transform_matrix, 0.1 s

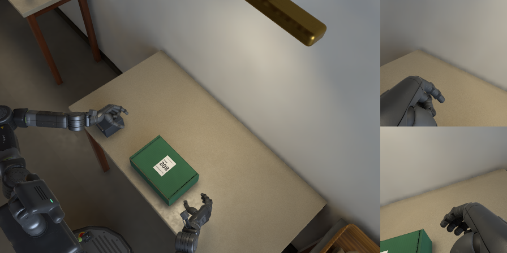R 539 -223 172, 28 77 -58, 94 -35 -1, 60, tips 15 9 125, 21 85 125, 4 84 125, -13 85 122, -28 87 109. L 540 280 172, 53 -63 -57, -77 -64 0, 39, tips 15 -10 125, 15 -84 126, 7 -44 74, -10 -40 66, -21 -39 59. Base. Camera 169 -503 1568, 36 35 -86, 75 -65 6
right matrix: 0.209 0.938 0.277 0.539 0.541 -0.346 0.766 -0.223 0.814 -0.010 -0.580 0.172; gripper: 0.060; thumb: 0.015 0.009 0.125; index: 0.021 0.085 0.125; middle: 0.004 0.084 0.125; ring: -0.013 0.085 0.122; little: -0.028 0.087 0.109
left matrix: 0.365 -0.768 0.526 0.540 -0.441 -0.640 -0.629 0.280 0.820 -0.002 -0.572 0.172; gripper: 0.039; thumb: 0.015 -0.010 0.125; index: 0.015 -0.084 0.126; middle: 0.007 -0.044 0.074; ring: -0.010 -0.040 0.066; little: -0.021 -0.039 0.059
base: 0.000 0.000 0.000

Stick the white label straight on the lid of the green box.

done
